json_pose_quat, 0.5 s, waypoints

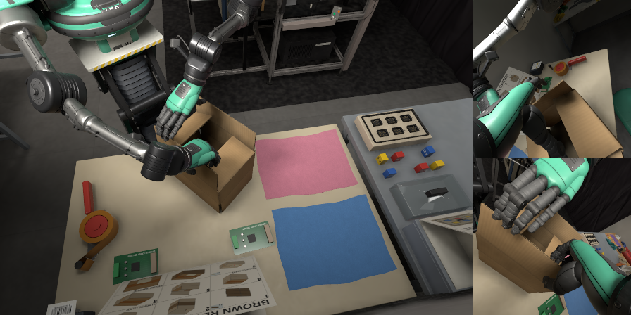R 555 -36 1061, 0 3 -100, -32 95 2, 30, tips 15 25 124, 21 70 125, 4 70 125, -13 69 122, -28 73 109. L 415 7 1095, 0 1 -100, -17 98 1, 96, tips 14 36 107, 21 -130 107, 4 -130 109, -13 -131 105, -30 -122 86. Base. Camera 906 -169 1711, -41 31 -86, 60 80 0
{"right": {"position": [0.555, -0.036, 1.061], "rotation": [0.001, -0.160, 0.987, 0.013], "gripper": 0.030, "thumb": [0.015, 0.025, 0.124], "index": [0.021, 0.070, 0.125], "middle": [0.004, 0.070, 0.125], "ring": [-0.013, 0.069, 0.122], "little": [-0.028, 0.073, 0.109]}, "left": {"position": [0.415, 0.007, 1.095], "rotation": [0.000, 0.087, -0.996, -0.006], "gripper": 0.096, "thumb": [0.014, 0.036, 0.107], "index": [0.021, -0.130, 0.107], "middle": [0.004, -0.130, 0.109], "ring": [-0.013, -0.131, 0.105], "little": [-0.030, -0.122, 0.086]}, "base": [0.000, 0.000, 0.000]}

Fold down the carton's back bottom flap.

{"right": {"position": [0.555, -0.036, 1.069], "rotation": [-0.001, -0.166, 0.986, 0.000], "gripper": 0.025, "thumb": [0.015, 0.029, 0.124], "index": [0.021, 0.066, 0.125], "middle": [0.004, 0.067, 0.125], "ring": [-0.013, 0.065, 0.122], "little": [-0.028, 0.067, 0.109]}, "left": {"thumb": [0.015, 0.036, 0.106], "middle": [0.004, -0.130, 0.108], "ring": [-0.013, -0.130, 0.105], "little": [-0.030, -0.125, 0.083]}}
